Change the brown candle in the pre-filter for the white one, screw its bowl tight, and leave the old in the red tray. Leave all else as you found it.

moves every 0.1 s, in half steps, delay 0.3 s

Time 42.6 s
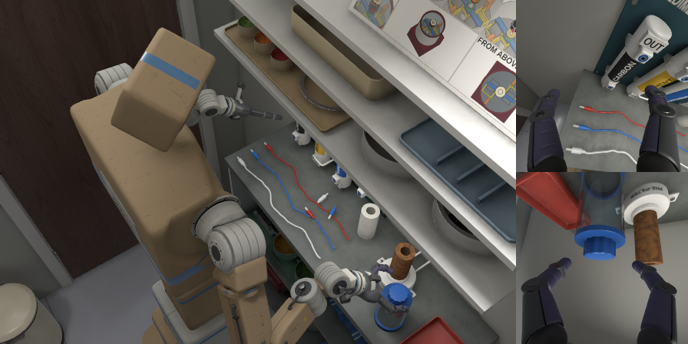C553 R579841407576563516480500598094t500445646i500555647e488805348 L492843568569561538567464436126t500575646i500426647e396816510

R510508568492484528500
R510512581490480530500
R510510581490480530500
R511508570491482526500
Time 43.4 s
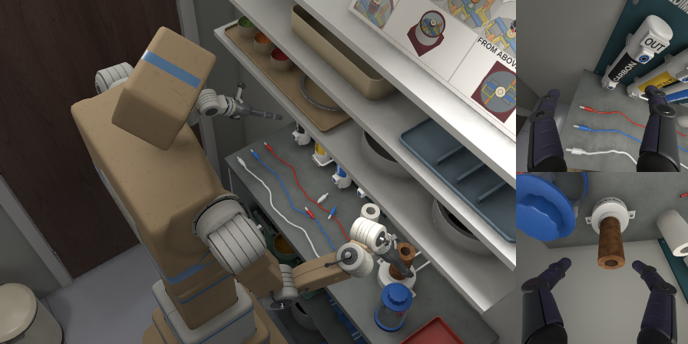C553 R583840430546587519461501592094t500444646i500555647e500813396 L492843568569561538567464436126t500575646i500426647e396816509

hold
hold
R507516502t500508500i500492500
R515538508t500511500i500489500
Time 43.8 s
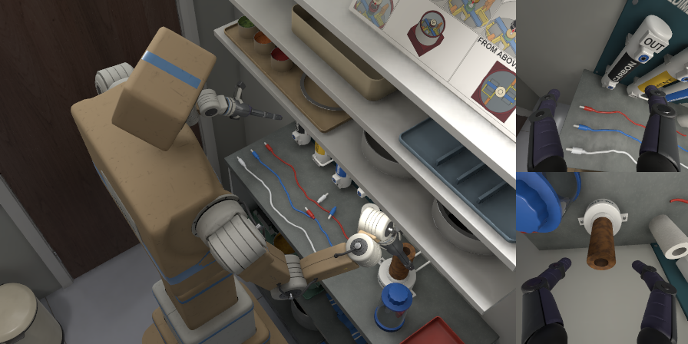C553 R584841435540590518458500591094t500444646i500555647e505811401 L492843568569561538567464436126t500575646i500426647e395816509

R519550509t500510500i500489500
R519546507t500507500i500488500
R512532505t500504500i500488500
R507522504t500504500i500488500
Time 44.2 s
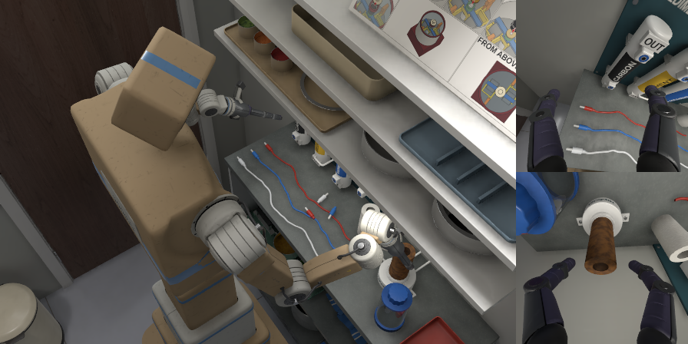C553 R586846436540590518458500591078t500453646i500547647e507811397 L492843568569561538567463436126t500575646i500426647e395816509

Rt500505500i500489500
R500500500t500511500i500495500
Rt500512500i500495500
Rt500501500i500496499
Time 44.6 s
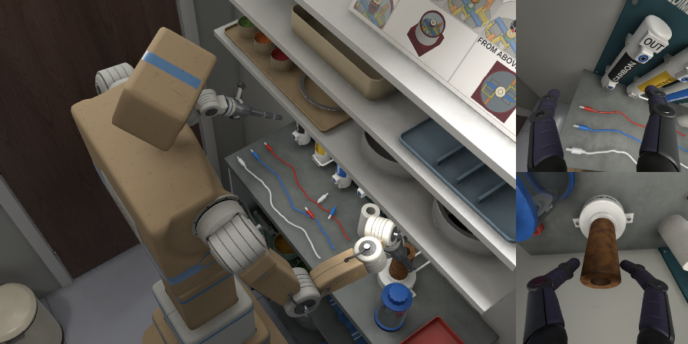C553 R589853437540590518458500591059t500459646i500534647e511810391 L492843568569561538567464436126t500575646i500426647e395816509

Rt500502499i500486497
Rt500507498i500478494
Rt500512497i500479494
Rt500515497i500480494
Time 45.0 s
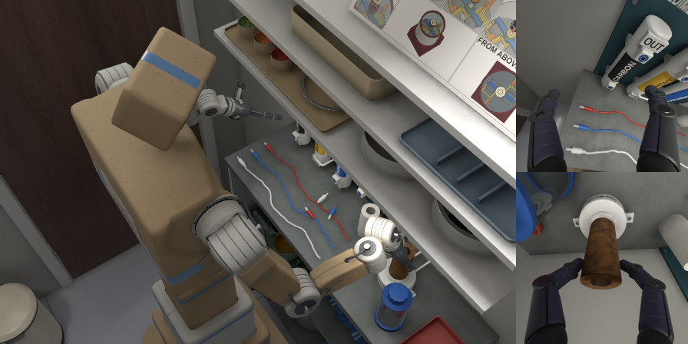C553 R589853437540590518458500591052t500464646i500532647e512810390 L492843568569561538567464436126t500575646i500426647e395816509

hold
Rt500515497
hold
R498492499
R498470499
R499446498
R505430490500502500500
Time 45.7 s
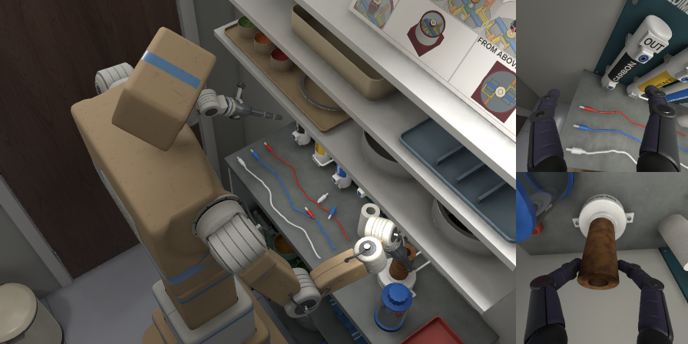C553 R589853437540590518458500591049t500463646i500529646e512810390 L492843568569561538567464436126t500575646i500426647e395816509

R513430475500506500500
R530454449500510500500
R546482423500514500500
R555500408500516500500
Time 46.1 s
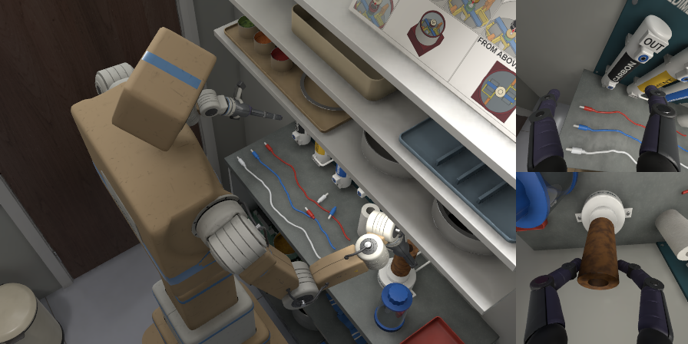C553 R590845436540590519458500591049t500463646i500529646e511809396 L492843568569561538567464436126t500575646i500426647e395816509

R554504404499516498500
R545508407499516498500
R535512408498516501500
R522518414498514501500
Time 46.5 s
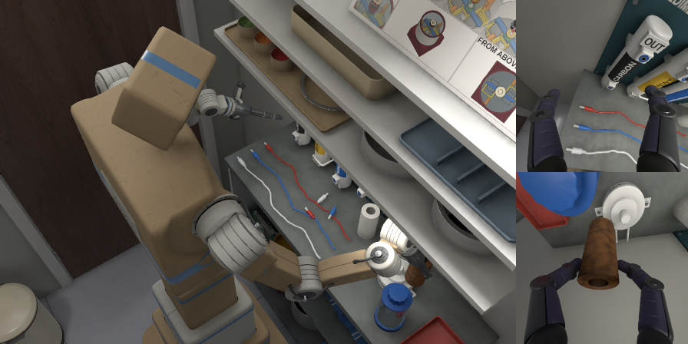C553 R598840423541590515466499594049t500463646i500529646e515807397 L492843568569561538567463436126t500575646i500426647e395816509

R512520415499512498500
R506524417499512498500
R502522424500512500500
R500520437500510500500
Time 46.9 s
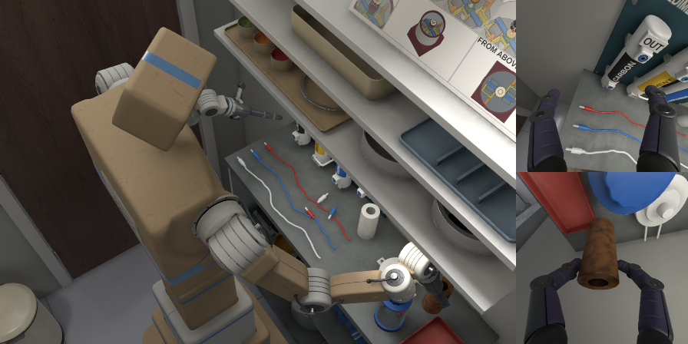C553 R606843404542590511476500597049t500463646i500529646e520805388 L492843568569561538567464436126t500575646i500426647e395816509

R499512454499508498500
R499504475
hold
hold
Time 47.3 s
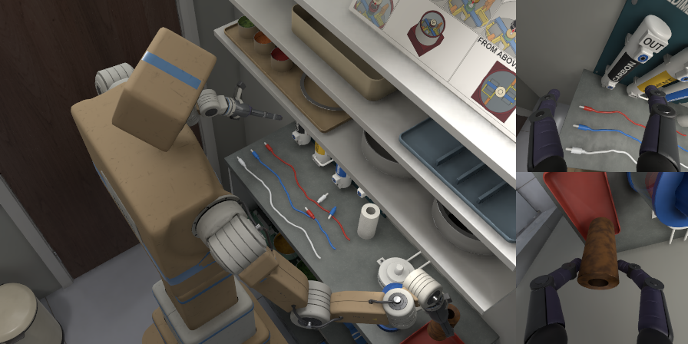C553 R608849389543590508484499599049t500463646i500529646e519805380 L492843568569561538567464436126t500575646i500426647e395816509

hold
hold
hold
R494494502
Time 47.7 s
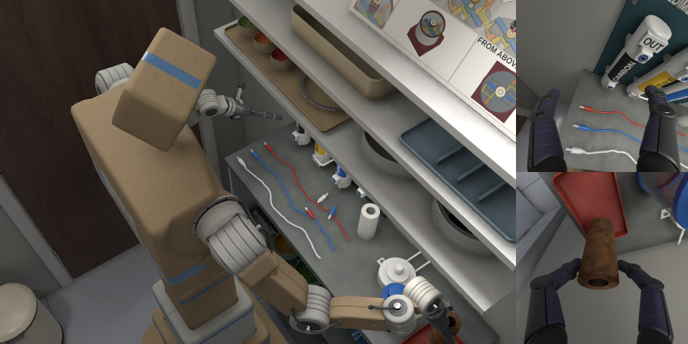C553 R608850385544590506486500599049t500463646i500529646e518806378 L492843568569561538567464436126t500575646i500426647e395816509

hold
hold
hold
R498518501
R498538501
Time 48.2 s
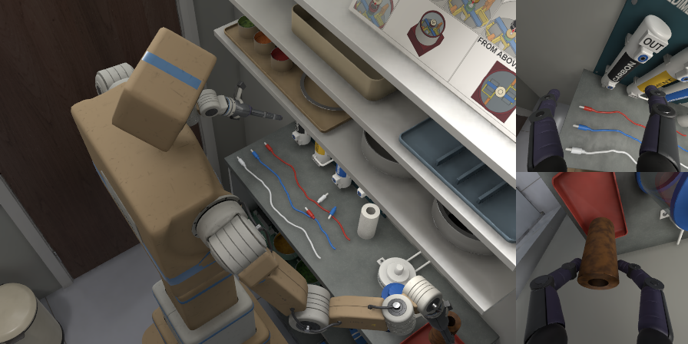C553 R608850385544590506486500599049t500463646i500529646e518806378 L492843568569561538567464436126t500575646i500426647e395816509

R496550501
R496548501500500500500
R496540499
R496528499
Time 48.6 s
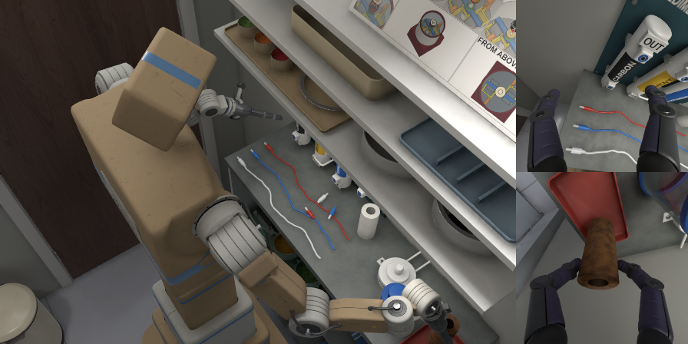C553 R608855386544590506486500599049t500463646i500529646e518806376 L492843568569561538567464436126t500575646i500426647e395816509

R496512501
hold
hold
Rt500511498i500485497
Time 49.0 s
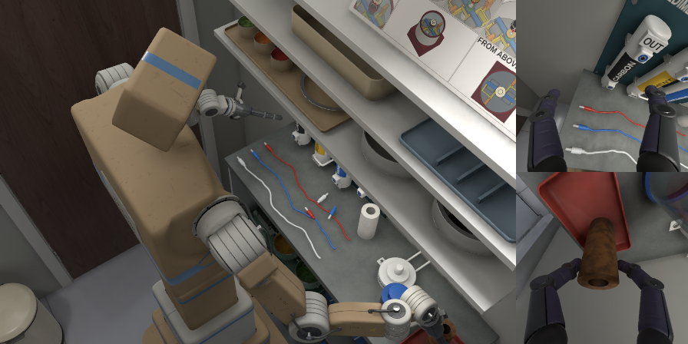C553 R608863385544590506486500599049t500463646i500529646e517806374 L492843568569561538567464436126t500575646i500426647e395816509

Rt500504499i500495499
Rt500499500i500501500
R496490501t500497500i500503500
R496462501t500495500i500504500
R498428501t500483500i500521500
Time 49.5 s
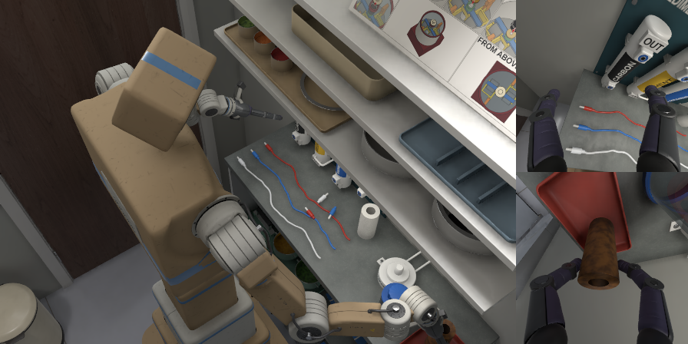C553 R608863386544590506486500599050t500463646i500530647e517806373 L492843568569561538567464436126t500575646i500426647e395816509

R499400502t500481500i500524500
R492388509500498500500t500488500i500519500
R477404534500492500500
R459430565501486502500t500501500
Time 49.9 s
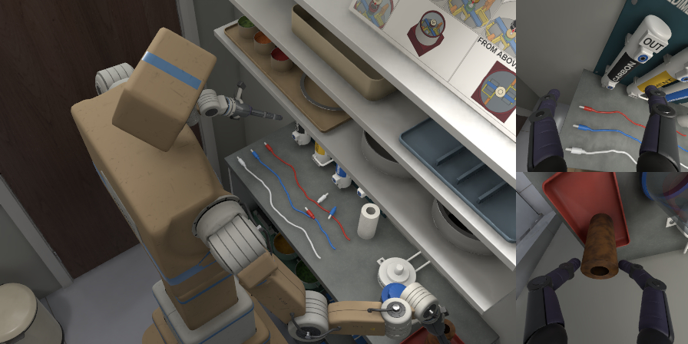C553 R608857386544590506486500599063t500456646i500536647e517806375 L492843568569561538567464436126t500575646i500426647e395816509

R445462588501482502500
R437482601498478501500
R435494601498478501500
R435498603501478502500
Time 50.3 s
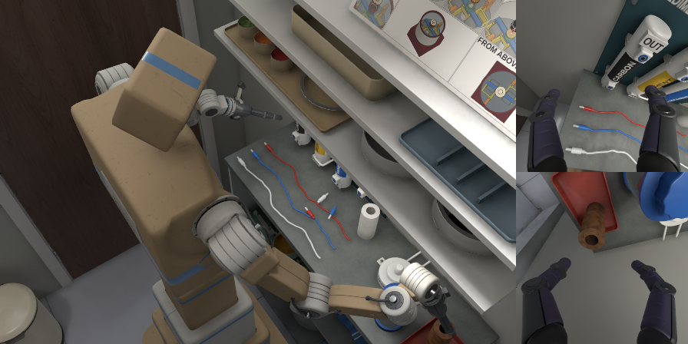C553 R603838394544589510479500598093t500444646i500554647e518806395 L492843568569561538567464436126t500575646i500426647e395816509

R437498603501478502500
R439498600500478500500
R439500602500476500500
R441504602502476501500
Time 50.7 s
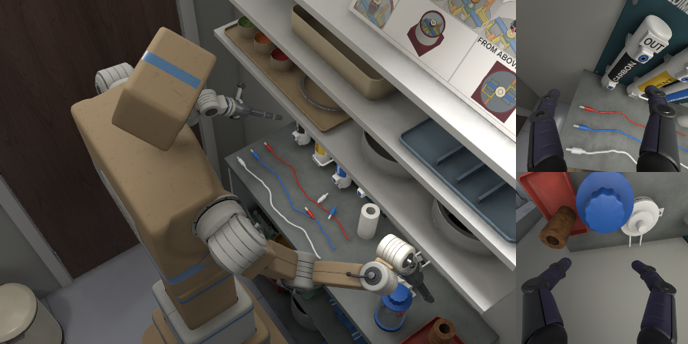C553 R592837413542590515467500594093t500445646i500554647e511807405 L492843568569561538567464436126t500575646i500426647e395816509

R449512601502474501500
R456522603502472499500
R465534605500468500500
R470540601501470502500
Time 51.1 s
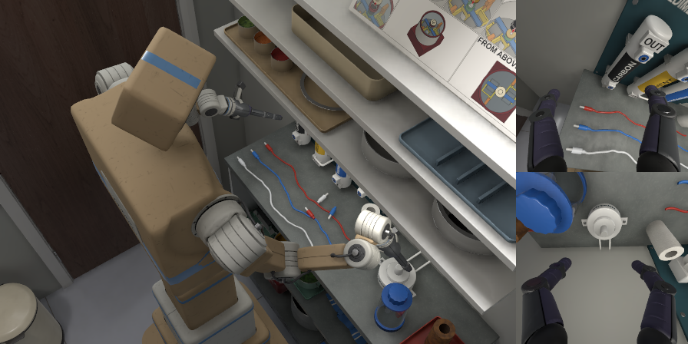C553 R578838437539590522450500587093t500445646i500554647e501809411 L492843568569561538567463436126t500575646i500426647e395816509

R476542599502476501500
R476542593502484501500e548488471
R480534573502492501500
R485522553
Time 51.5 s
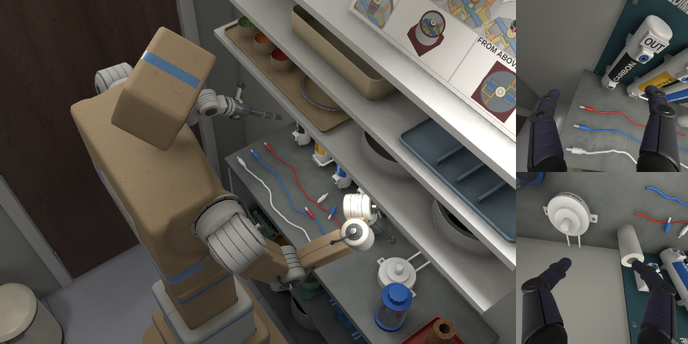C553 R572844456534590528435501576093t500445646i500554647e505810405 L492843568569561538567463436126t500575646i500426647e395816509

R494508527
R499502509
hold
hold
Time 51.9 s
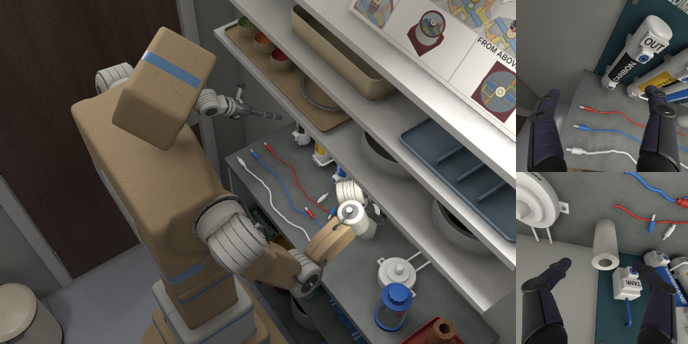C553 R567851472531590530430500571093t500445646i500554647e513807402 L492843568569561538567463436126t500575646i500426647e395816509

hold
hold
R499498496
R501498496
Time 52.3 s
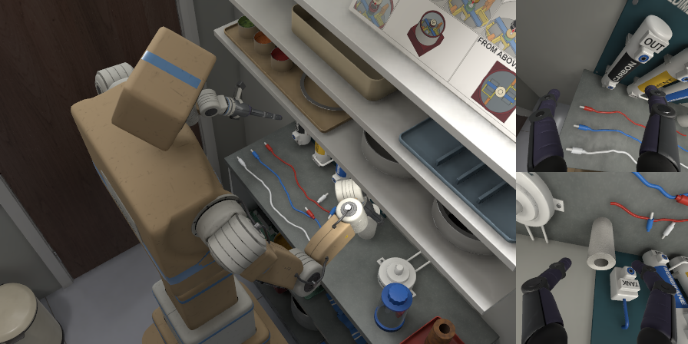C553 R567852474531590531430500571093t500445646i500554647e513807402 L492843568569561538567463436126t500575646i500426647e395816509

hold
hold
hold
R504516507t500513500i500489500
R508538514
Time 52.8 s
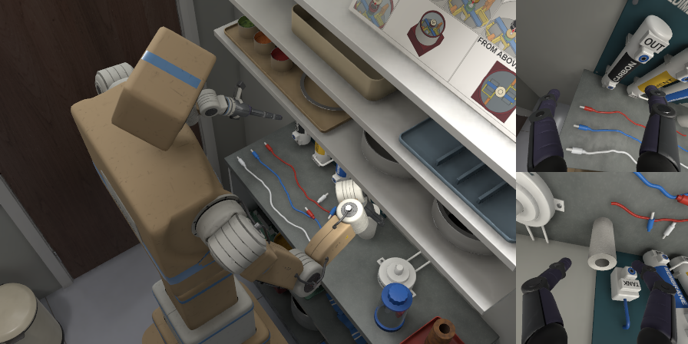C553 R568852473531590531430500571093t500445646i500554647e513807402 L492843568569561538567463436126t500575646i500426647e395816509

R513548515i500489500
R513546515t500504500i500489500
R509534510t500502500i500489500
R506520506t500503500i500488500
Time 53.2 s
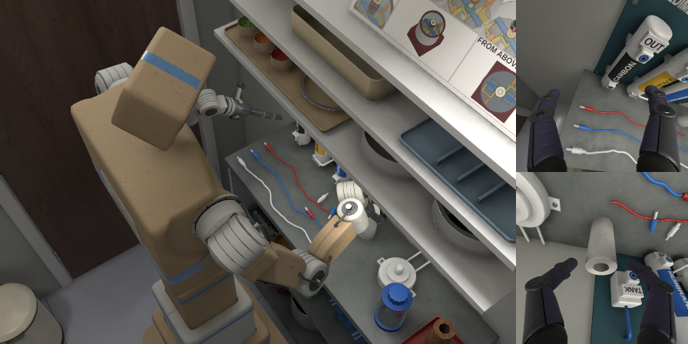C553 R569857475531590531430500571074t500456646i500546647e516806402 L492843568569561538567463436126t500575646i500426647e395816509

R501508502t500509500i500489500
Rt500512500i500494500
Rt500504500i500498499
Rt500503499i500490497
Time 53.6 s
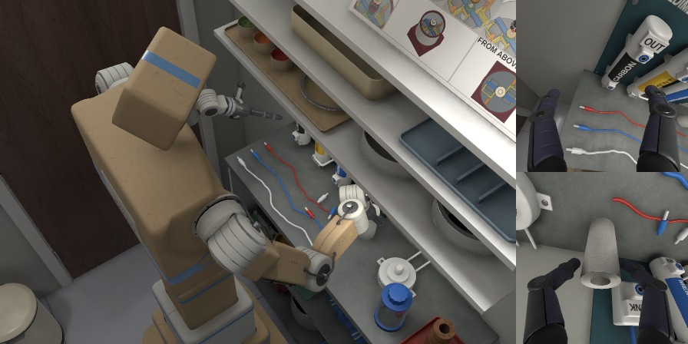C553 R571864478531590531430500571058t500459646i500534647e519804403 L492843568569561538567463436126t500575646i500426647e395816509

Rt500506498i500481495
Rt500511498i500477494
Rt500513498i500481495
Rt500515497i500481495
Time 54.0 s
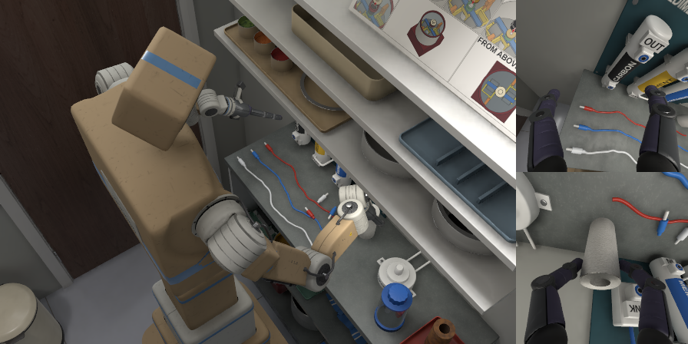C553 R571864478531590531430500571051t500464646i500531646e519804403 L492843568569561538567463436126t500575646i500426647e395816509

hold
R499492498
R499468498
R501442496
R507424483500502500500
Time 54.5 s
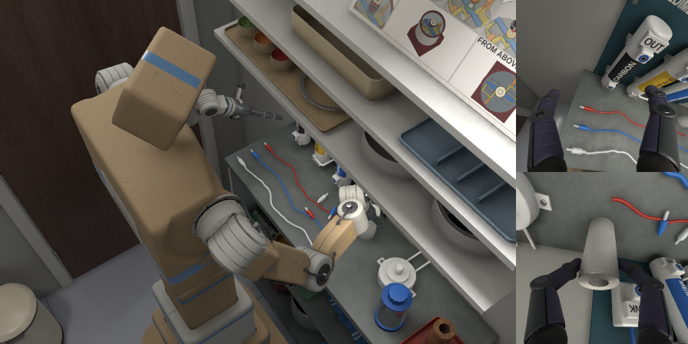C553 R571864478531590531430500571049t500463646i500529646e519804403 L492843568569561538567463436126t500575646i500426647e395816509

R517420466500506500500
R526432442500512500500
R531448424500516500500
R537458409500520500500
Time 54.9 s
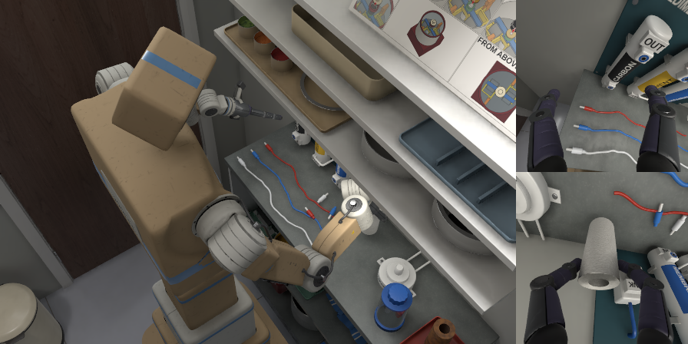C553 R573853476532590531430500572049t500464646i500529646e518804403 L492843568569561538567463436126t500575646i500426647e395816509

R538466407498520501500
R535476410498518501500
R531486417498518501500
R529498424500518500500
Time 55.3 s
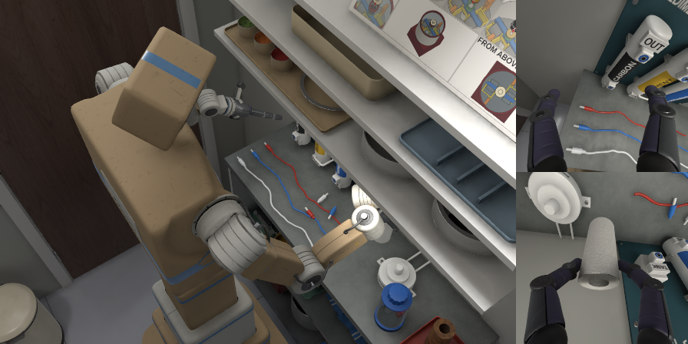C553 R580843460535589528439499579049t500464646i500529646e515806404 L492843568569561538567463436126t500575646i500426647e395816509

R528504433499514498500
R521506445499512498500
R516504457498510501500
R508502477
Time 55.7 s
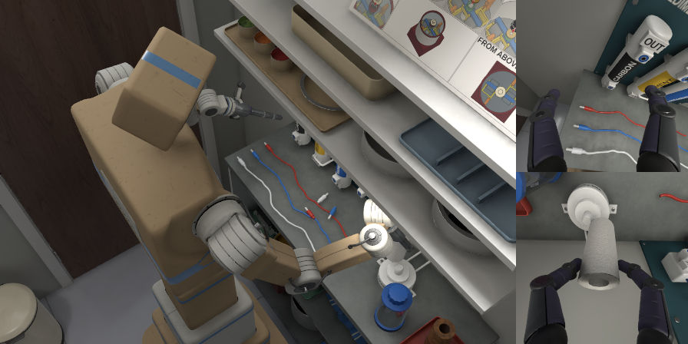C553 R586841444538590523449499586049t500464646i500529646e513807403 L492843568569561538567463436126t500575646i500426647e395816509

hold
hold
hold
hold
